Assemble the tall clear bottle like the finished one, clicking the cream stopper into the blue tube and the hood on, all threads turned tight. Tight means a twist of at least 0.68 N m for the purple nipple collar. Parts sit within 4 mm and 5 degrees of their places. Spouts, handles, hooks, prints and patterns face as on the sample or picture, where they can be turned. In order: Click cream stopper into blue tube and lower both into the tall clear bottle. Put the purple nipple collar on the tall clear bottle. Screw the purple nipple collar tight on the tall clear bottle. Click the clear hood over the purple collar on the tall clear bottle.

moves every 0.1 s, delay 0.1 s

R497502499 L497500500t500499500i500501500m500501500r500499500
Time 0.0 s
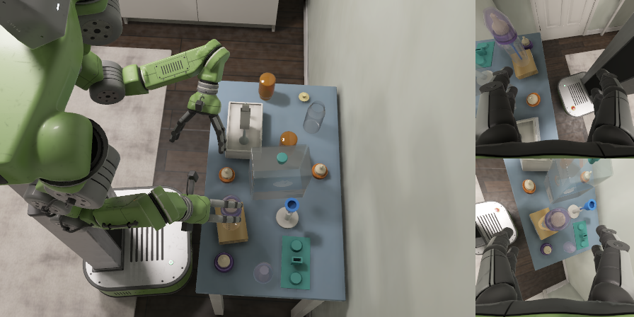C565 R481786345541587528590465476126t518426647i518574647m482574647r482426647e387779339 L470801401482565426403503525126t518574647i518426647m482426647r482574647e398770430

R498506496 L498504501501502497500t500494500i500506500m500506500r500494500
R501506498 L501501501502505493500t500488500i500512500m500512500r500488500
R507505500e541508487 L507497502505512485500t500489500i500511500m500511500r500489500
R513504500 L512495503508520476500t500491500i500511500m500511500r500489500
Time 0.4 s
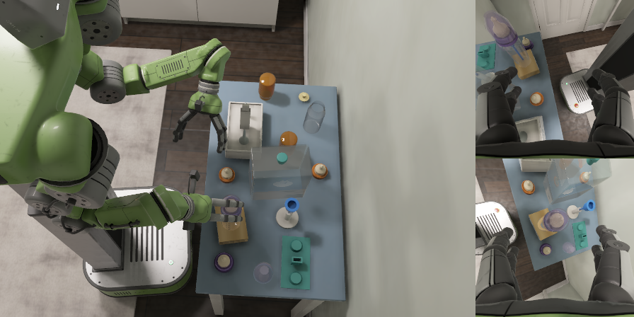C565 R483787345541587528591465476126t518426647i518574647m482574647r482426647e389780339 L471801401483569430406511533110t518563647i518437647m482437647r482563647e399770431

R517503499499498499500 L518492504510528468500t500494500i500511500m500511500r500489500
R518502499497496498500 L522492504511534463500t500495500i500511500m500511500r500489500
R515500498493491497500 L524490504511537462500t500495500i500511500m500511500r500489500
R512499496489486496500 L524490504512540463500t500493500i500511500m500511500r500489500
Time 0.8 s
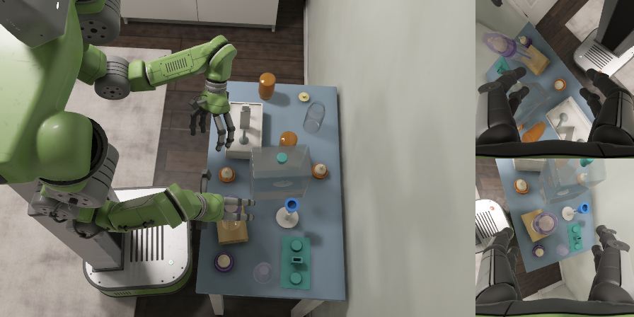C565 R491786345541587527591462484126t518426647i518574647m482574647r482426647e398781336 L482797404493584447445541573089t518555647i518450647m482450647r482550647e404766432

R510498493483481494500 L523490504513541464500t500492500i500511500m500511500r500489500
R510496490479478493500 L523491504513542466500t500492500i500511500m500511500r500489500
R510494488476477493500 L524492504515543468500t500491500i500512500m500512500r500488500
R510494487474478492500 L524492504517544470500t500491500i500511500m500511500r500489500
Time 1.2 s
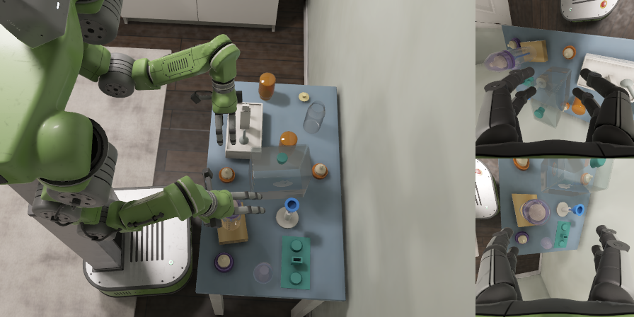C565 R496784342542589517588455517126t518426647i518574647m482574647r482426647e403779334 L492793406507592462508538592069t518547647i518462647m482462647r482538647e407764432

R510494486473478492500 L524492504519545471500t500491500i500505500m500505500r500495500
R510494486472478493500 L524493504521545473500t500489500i500504500m500504500r500496500
R509493486471479495500 L524493504523545476500t500495499i500509498m500509498r500491498
R508493486471480496500 L524494503526544478500t500481495i500530490m500530490r500470490
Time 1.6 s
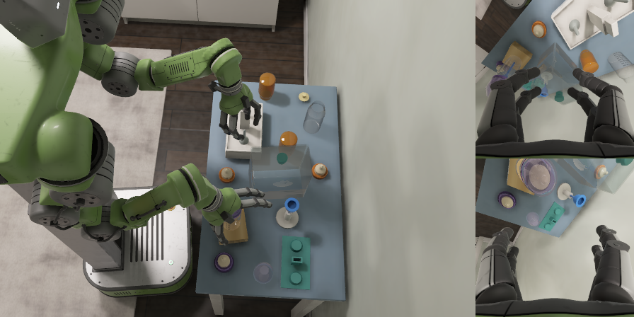C565 R502780336549587497571462559126t518426647i518574647m482574647r482426647e405777333 L504789408525594478571498571048t518534647i518470647m482470647r482530647e410762432

R507495486472481497500 L524495503528544481500t500496500i500499500m500499500r500501500
R507495487474483498500 L523496503530544483500i500491502m500491502r500509502
R505496489477486499500 L522497503531542486500t500505502
R503498492481489500500 L520499502530537488500
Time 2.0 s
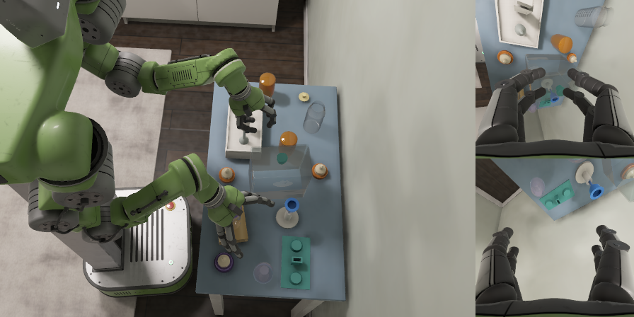C565 R506777330555580478551489585126t518426647i518574647m482574647r482426647e405776332 L516786410540591495591460507037t518528646i518475646m482475646r482525646e414760430

R501499494487493500500 L515500501524528491500
R500500496492495500500 L508502500517519495500
R499502499495497500500 L502502500509510497500
hold
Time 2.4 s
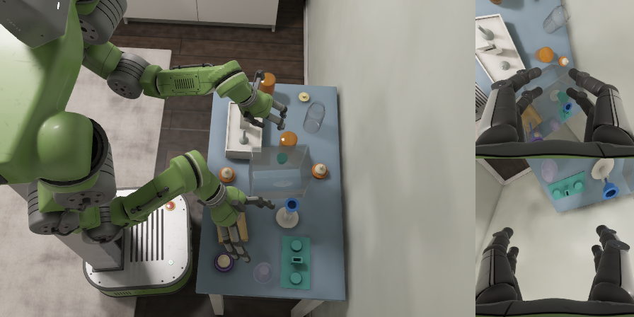C565 R508775327558576470542504591126t518426647i518574647m482574647r482426647e405776332 L523785411549587507582456462042t518529647i518471646m482471646r482529646e416760429

R497503501 L496503500
L496503500500500500500
hold
hold
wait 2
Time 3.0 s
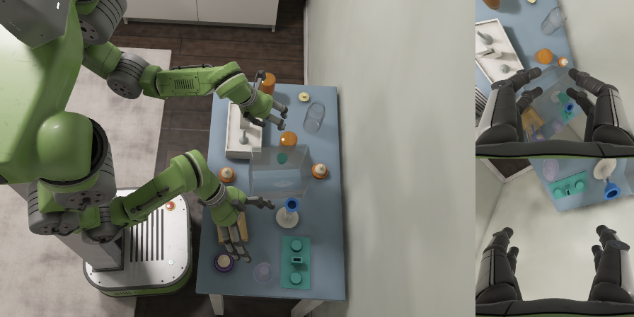C565 R508775327558576470541505591126t518426647i518574647m482574647r482426647e405776332 L523785411550586507581456460042t518529647i518471646m482471646r482529646e416760429

R495504501e530503507 L495503499e523494494
L494503499
hold
R497503501
R497503501
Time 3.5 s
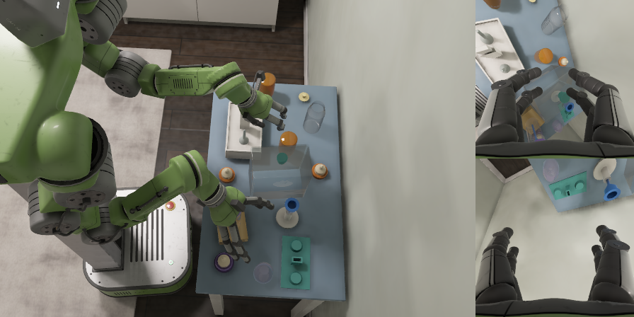C565 R507776327558576470541505591126t518426647i518574647m482574647r482426647e404776331 L523785411550586507581456460042t518529647i518471646m482471646r482529646e415758429

hold
B501503500
B503511501
B506523503
L497503504 B509536504
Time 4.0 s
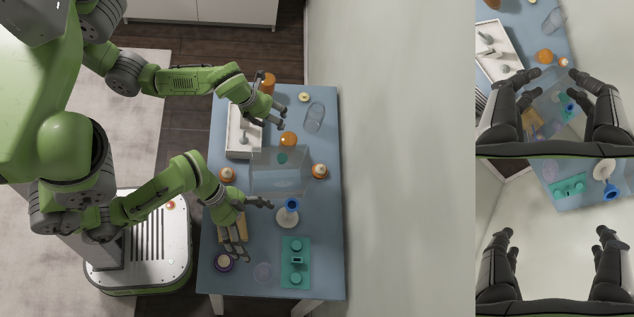C565 R508776329558576470541504591126t518426647i518574647m482574647r482426647e405776336 L523785412550586507581456460042t518529647i518471646m482471646r482529646e415758434

B512547505
B514555506
B516560506
R497502502 B516562506
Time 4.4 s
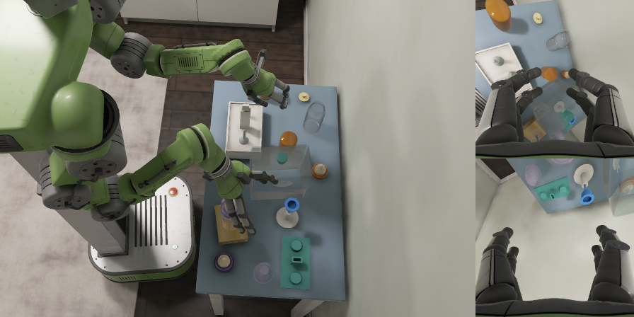C565 R512776352558576471540505592126t518426647i518574647m482574647r482426647e410776358 L526785436550586508581456462042t518529647i518471646m482471646r482529646e418758456

B516562506
B515558507
B513552506
B511543505
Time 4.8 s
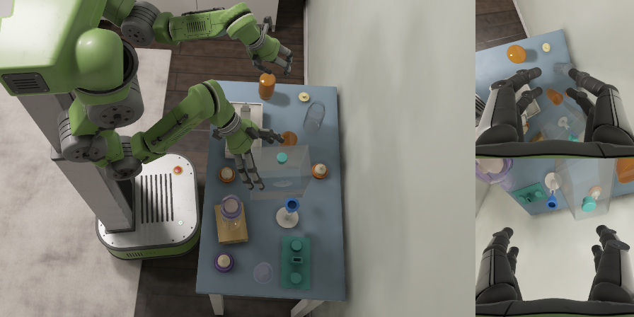C565 R517776380559576472538505592126t518426647i518574647m482574647r482426647e415776382 L530785464550586508582456463042t518529647i518471646m482471646r482529646e421758481

B508533503
B506520502
B502508501
hold
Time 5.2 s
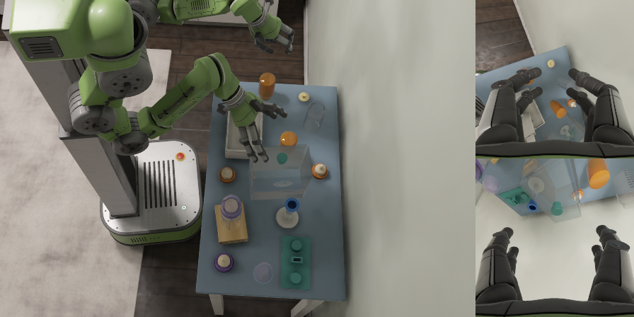C565 R519775394559576472537506593126t518426647i518574647m482574647r482426647e416776393 L531785478550586508582456464042t518529647i518471646m482471646r482529646e422758491

L496502494
hold
hold
hold
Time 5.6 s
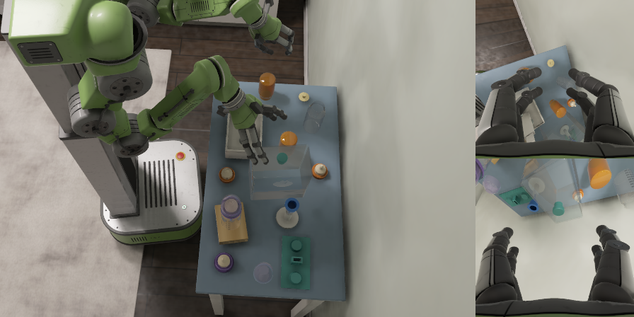C565 R519776391559576473537505593126t518426647i518574647m482574647r482426647e416776392 L531785476550586509582456464042t518529647i518471646m482471646r482529646e422758490

R498500503 L500507503501501499500
L503512501504503498500
R497501499 L508522497508506497500
L514532495511508496500
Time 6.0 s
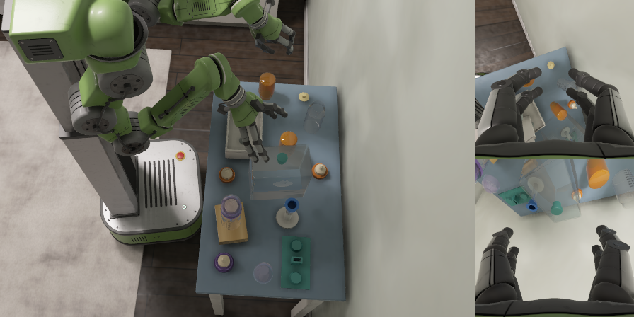C565 R519775393559576472537505593126t518426647i518574647m482574647r482426647e417776393 L533788478551585511581456460042t518529647i518471646m482471646r482529646e423760490

L520543495514510495500
L525550495517512494500
L526553496520513495500
L526553496521512497500
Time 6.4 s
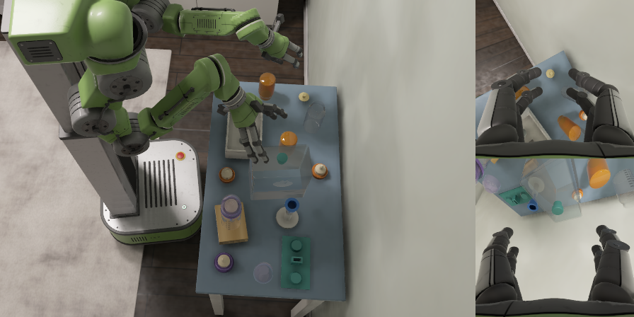C565 R519775392559576472537505593126t518426647i518574647m482574647r482426647e417776392 L543805476558579520571463440042t518529647i518471646m482471646r482529646e427766488

L526553495522511500500
L525552494522510501500
L521545495520509502500
L516537496517507503500
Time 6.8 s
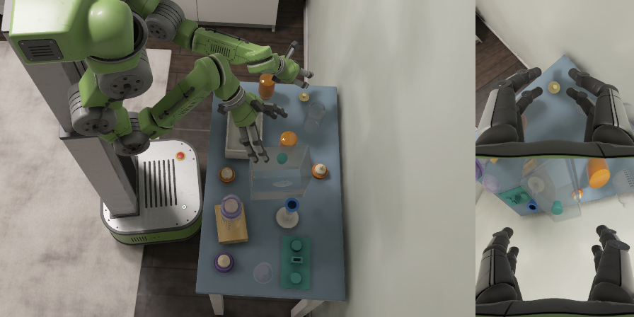C565 R519775393559576472537505593126t518426647i518574647m482574647r482426647e417776392 L554824475561572533562482424042t518529647i518471646m482471646r482529646e437769483

L508525498512505502500
L501516500507503502500
L497509501503502501500
L496504501
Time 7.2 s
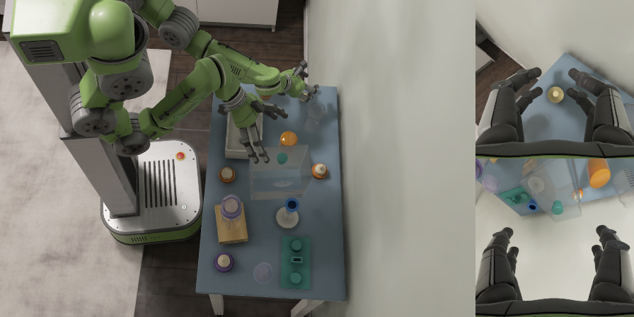C565 R520775392559576472537505593126t518426647i518574647m482574647r482426647e417776392 L560836474561568541557499418042t518529647i518471646m482471646r482529646e447769478

L494503501501500500500
hold
L494503502
hold
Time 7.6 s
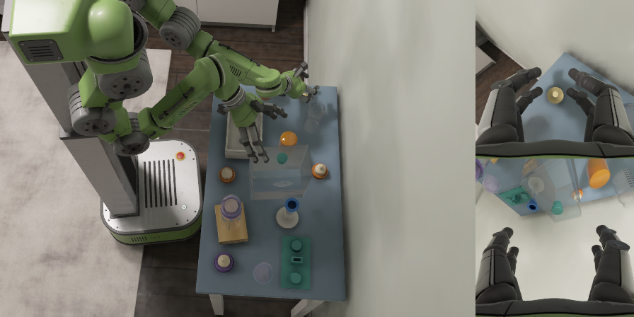C565 R519775392559576472537505593126t518426647i518574647m482574647r482426647e417776392 L560835474562567542557499418042t518529647i518471646m482471646r482529646e447768478

Lt500497500i500502500m500502500r500498500
L493505502t500495500i500505500m500505500r500496500
L493507502t500495500r500496500
L493509502t500495500i500504500m500504500r500496500
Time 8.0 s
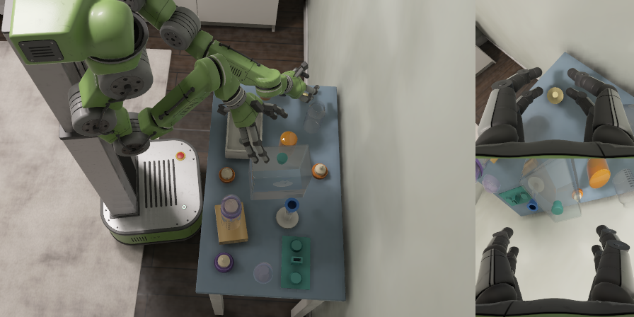C565 R519775392559576472537505593126t518426647i518574647m482574647r482426647e417776392 L560836474561567542557499418035t518525647i518474646m482474646r482526646e447769478

L493510501t500495500i500504500m500504500r500496500
L492513501t500495500i500504500m500504500r500496500
L491514502500500502500t500495500i500504500m500504500r500496500
L490514503t500495500i500504500m500504500r500496500
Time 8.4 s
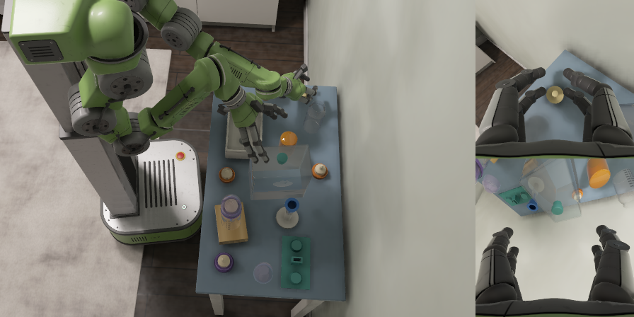C565 R519775392559576472537505593126t518426647i518574647m482574647r482426647e417776392 L560839474562567542557499418024t518519646i518479646m482479646r482522646e448769477

L490514503t500495500i500504500m500504500r500496500
L489514504501501501500t500495500i500504500m500504500r500496500
L488513504t500495500i500504500m500504500r500496500
L488512505t500495500i500504500m500504500r500496500
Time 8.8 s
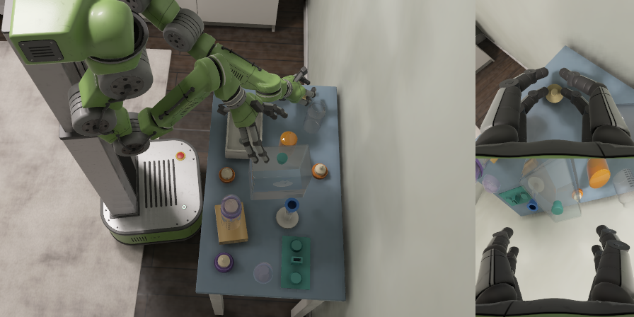C565 R519775392559576472537505593126t518426647i518574647m482574647r482426647e417776392 L560842473561567541557499418015t518513646i518483646m482483646r482518646e449769477

L488511505t500495500i500504500m500504500r500496500
Lt500495500i500504500m500504500r500496500
L487510505t500495500i500504500m500504500r500496500
Lt500497500i500504500m500499500r500501500
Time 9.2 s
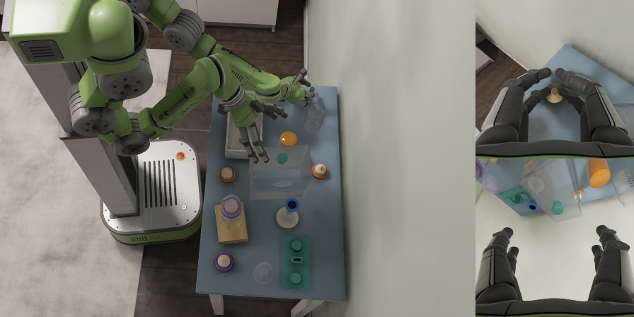C565 R519775392559576472537505593126t518426647i518574647m482574647r482426647e417776392 L560843473562567541556499417002t518506647i518488646m482487647r482514647e450769476

Li500505500m500499500r500501500
Li500505500
Li500505500
Lt500494497i500508496m500508497r500492497
R499503499t500505500i500495500m500495500r500505500 L487506505t500495498i500505497m500506498r500494498
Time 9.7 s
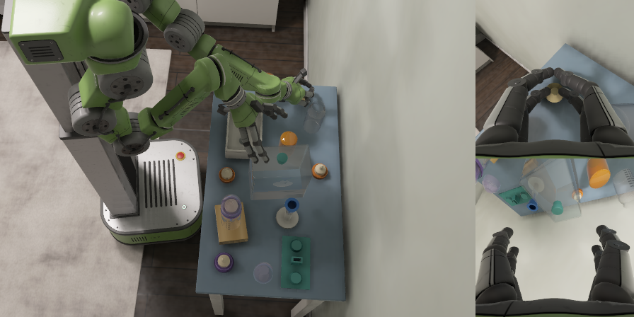C565 R519775392559576472537505593126t518426647i518574647m482574647r482426647e417776392 L560844473562567541556499417000t518505647i518492647m482486647r482514647e450769476

R503504495498500500500t500510500i500490500m500490500r500510500 L488502505
R510506486495500501500t500511500i500489500m500489500r500511500 L489494505
R519509475493499502500t500510500i500489500m500489500r500511500 L490486506500501502500
R526512463491497504500t500507500i500489500m500489500r500511500 L491478508498502501500
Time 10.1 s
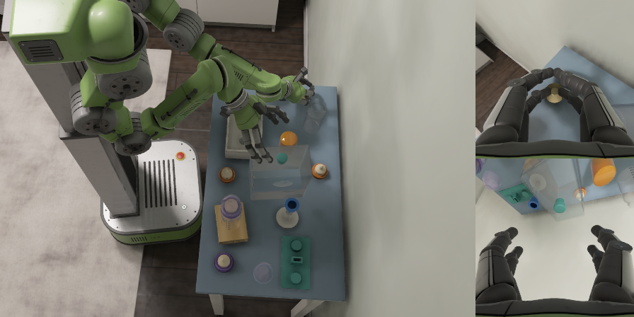C565 R523776388558575469537509592109t518437647i518563647m482563647r482437647e420777394 L561840473562567541556499417000t518504646i518491647m482488646r482513646e448769477

R530515452488495507500t500505500i500489500m500489500r500511500 L490476513496503500500t500497499i500505498
R528518445486491510500t500505500i500490500m500490500r500510500 L487479517495503499500t500497498
R522521441486485513500t500506500i500496500m500496500r500504500 L486484518495504497500
R511526440486479516500t500507500i500497500m500497500r500503500 L488488515496503497500
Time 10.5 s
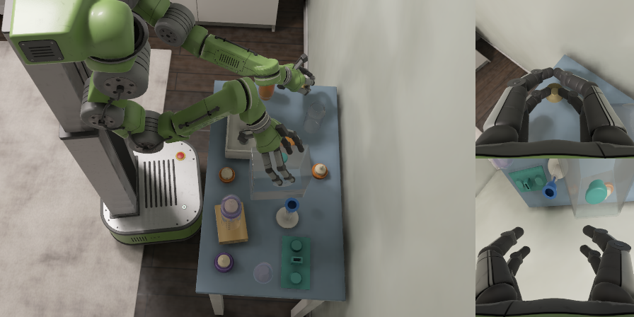C565 R536782368553576462525528592089t518445647i518550647m482550647r482450647e432777394 L558830478563569534553493415000t518504646i518491647m482488646r482513646e438769484

R499530440486474519500t500506500i500486499m500486499r500514499 L491492510497502497500t500497499i500504498
R489534444487470521500t500498500i500499500m500499500r500501500 L494495504
R481535450488468521500t500502500i500502500m500502500r500498500 L495499502
R475534457490467520500
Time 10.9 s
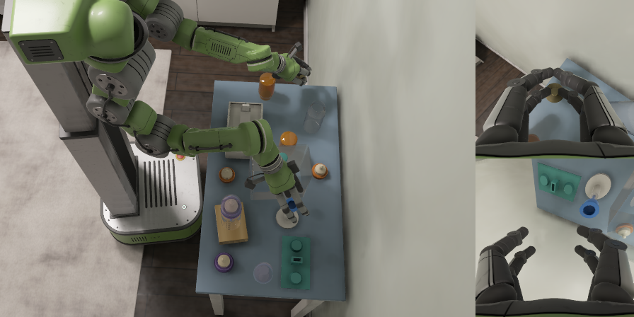C565 R536794346545583466480546586079t518449647i518544647m482544647r482456647e435777390 L556826482567569529550488414000t518504646i518491646m482488646r482513646e434770486

R471533463491467520500 Lt500498498
R467532468492466519500
R463532473494465519500
R459532478496466519500
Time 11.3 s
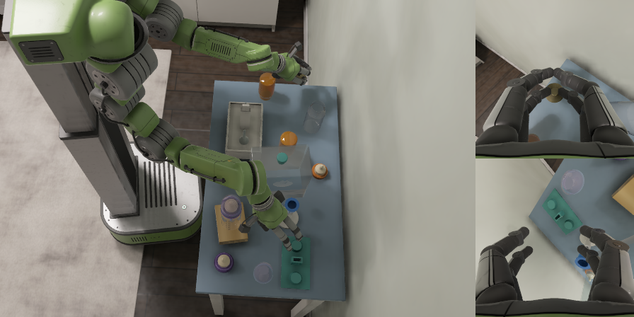C565 R525808331535590476431543559080t518452647i518548647m482548647r482452647e435776388 L556826482567569530550489414000t518504646i518492646m482488646r482513646e434770486

R456532482498466518500
R454532486500465518500
R452531491502465518500
R452529495504465517500
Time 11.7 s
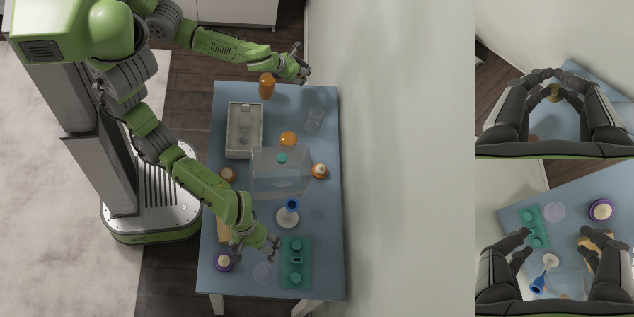C565 R507821325520597488404522516080t518452647i518548647m482548647r482452647e434775386 L556826482567569530550489414000t518505646i518492646m482488646r482513646e434770486

R456525498504467515500
R464521500504472513500
R475514501502480509500
R485508501501488505500
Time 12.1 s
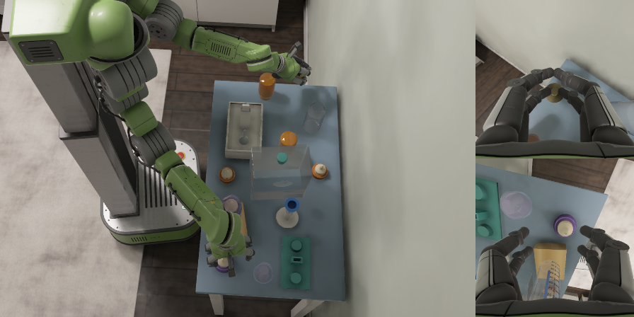C565 R491830324503600499403503475080t518452647i518548647m482548647r482452647e433774385 L556826482567568530550489414000t518505646i518492646m482488646r482513646e434770486

R492504501501494503500
hold
hold
hold
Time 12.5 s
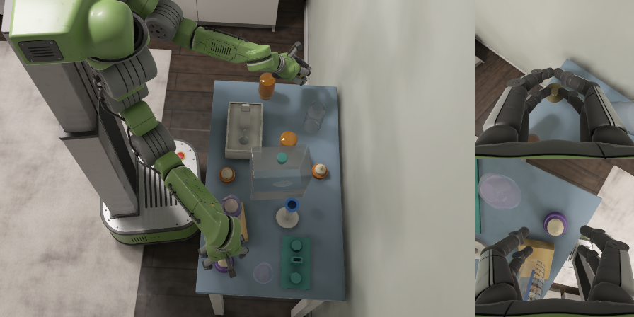C565 R489832324500600500405500467080t518452647i518548647m482548647r482452647e433773384 L556826482567569530550489414000t518505646i518492646m482488646r482513646e434770486

hold
R497500500
R497499499
hold
hold
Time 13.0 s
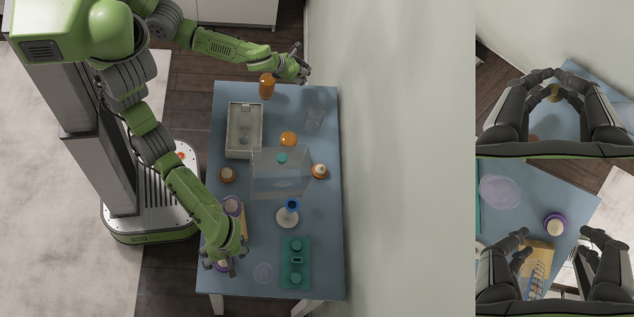C565 R489831324500600500405500468080t518452647i518548647m482548647r482452647e434773384 L556826482567569530550489414000t518505646i518492646m482488646r482513646e434770486

hold
R497508500t500504500i500496500m500496500r500504500 Lt500498499
R497518499t500510500i500491500m500491500r500509500
R497531499500500499500t500511500i500489500m500489500r500511500
R498537498t500510498i500484498m500484498r500516498
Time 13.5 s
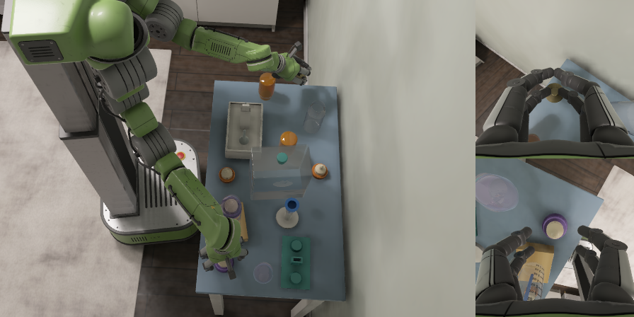C565 R489836324500600500405500467067t518459647i518542647m482542647r482458647e434774384 L556826482567569530550489414000t518505646i518492646m482488646r482513646e434770486

R498532499t500501500i500499500m500499500r500501500
R498521500t500504500i500495500m500495500r500505500
R497510501t500499501i500502501m500502501r500498501
hold
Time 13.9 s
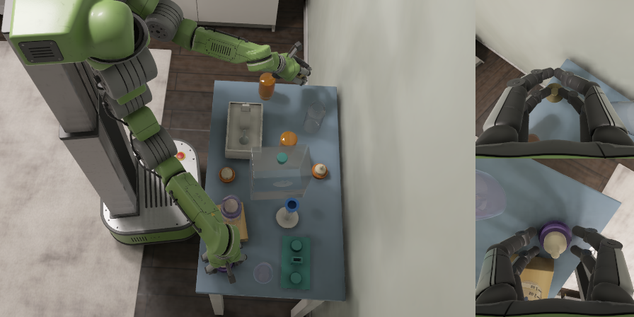C565 R489848323500600500405500467052t518466647i518534647m482534647r482466647e434777384 L556826482566569530550489414000t518505646i518492646m482488646r482513646e434770486

Rt500499500r500498500
hold
Rt500503500i500497500m500497500r500503500
R498502500t500509500i500491500m500491500r500509500
Rt500504499i500494499m500494499r500506499
